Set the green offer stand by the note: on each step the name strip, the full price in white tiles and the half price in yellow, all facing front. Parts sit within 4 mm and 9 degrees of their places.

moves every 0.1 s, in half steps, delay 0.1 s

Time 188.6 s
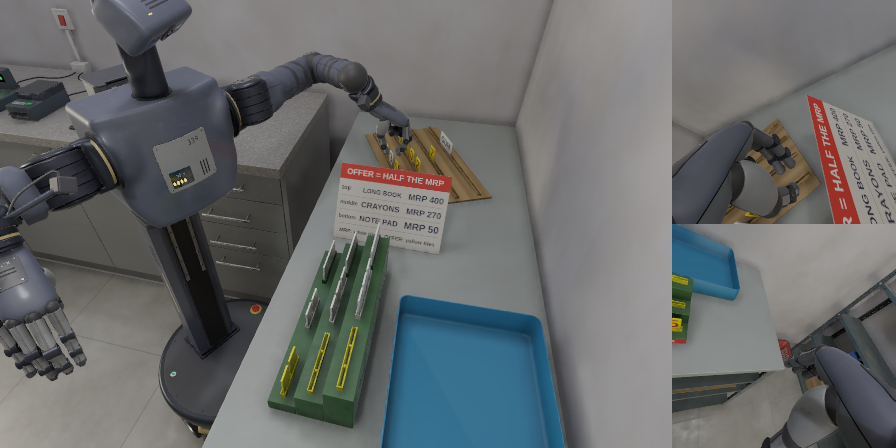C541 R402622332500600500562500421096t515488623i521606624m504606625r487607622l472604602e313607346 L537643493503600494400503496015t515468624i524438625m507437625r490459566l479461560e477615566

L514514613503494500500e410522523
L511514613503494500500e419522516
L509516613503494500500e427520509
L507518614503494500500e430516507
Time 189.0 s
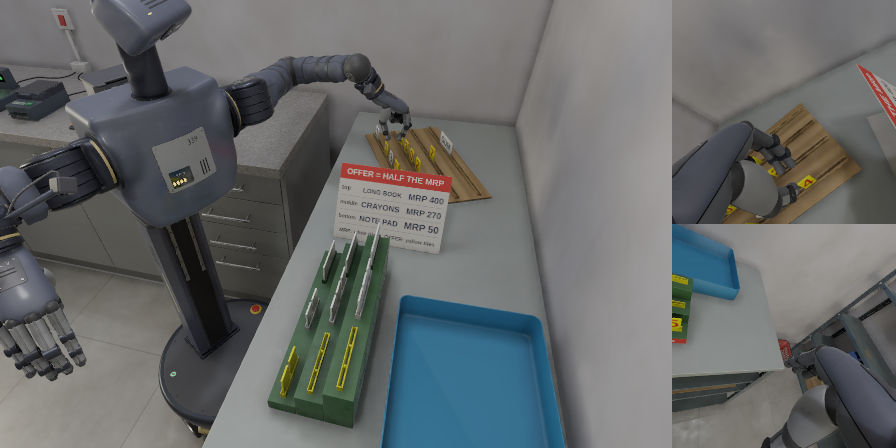C541 R402622332500600500562500421096t515488623i521606624m504606625r487607622l472604602e313607346 L540646517502600496400502492015t515468624i524438625m507437625r490459566l479461560e458620572

L504520614503494500500e437512503
L503520612503494500500e446512501
L503520612503494500500e457508499
L503528610503494500500e466512497
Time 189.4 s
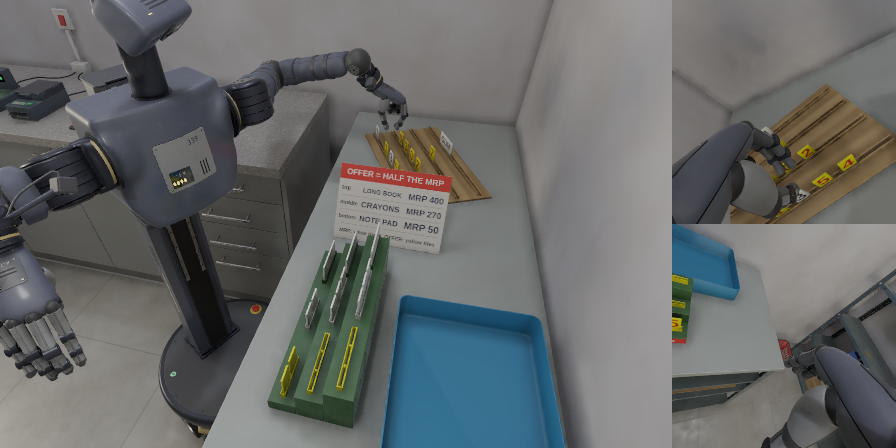C541 R402622332500600500562500421096t515488623i521606624m504606625r487607622l472604602e313607346 L541650541502600498401502488015t515468624i524438625m507437625r490459566l479461560e445623572

L502540605503494500500
L504560588503494500500
L501584564503494500500
L501592538e488530492
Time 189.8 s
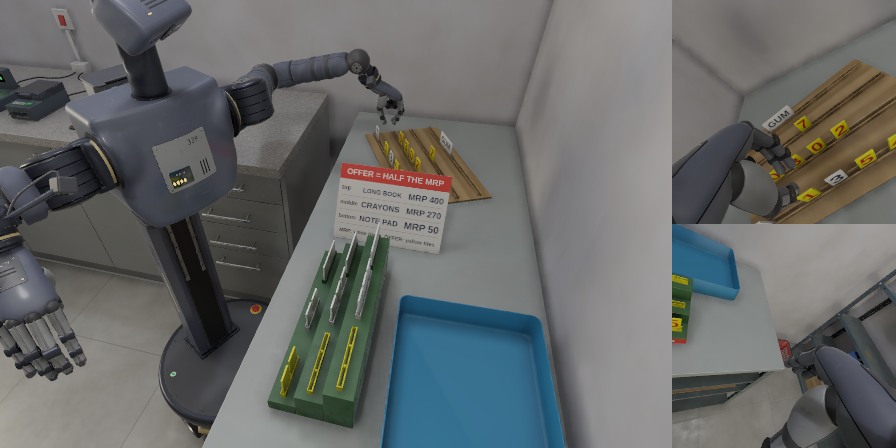C541 R402622332500600500562500421096t515488623i521606624m504606625r487607622l472604602e313607346 L542658563501600499401501484015t515468624i524438625m507437625r490459566l479461560e439625572

L500580516502498499500e492532491
L501554504
L500524500
hold
